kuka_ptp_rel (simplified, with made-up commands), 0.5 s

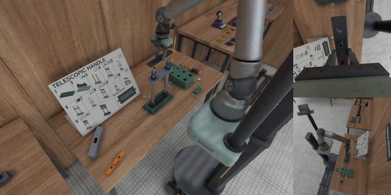R joints 35 17 41 116 -15 51 104, 465 8 1070, 0 0 -100, -100 -1 0, 35. Torso joints 584. Base. Camera -46 653 1633, 46 -49 -74, -72 -69 0

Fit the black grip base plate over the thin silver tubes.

PTP_REL {A1 1.04, A2 -0.93, A3 -0.17, A4 1.51, A5 0.62, A6 -0.95, A7 -1.30}
GRIP(0.0)
